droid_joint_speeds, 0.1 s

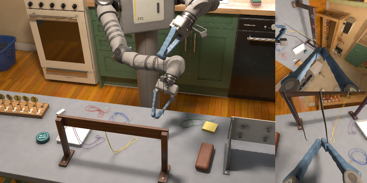R joints 62 -3 -51 56 33 -120 105, 757 -115 949, 54 -53 -65, -56 -81 19, 1. L joints 104 5 -78 39 129 -69 -85, 777 -86 1271, 43 -69 -58, 47 -37 80, 0. Camera 1907 -356 1965, -79 12 -60, 18 98 -5

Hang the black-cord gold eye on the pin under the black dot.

[0.00, 0.59, -0.59, 0.76, 0.26, -0.13, -1.40, 1.00, -0.04, -0.08, -0.09, -0.17, 0.07, 0.21, 1.12, 1.00]
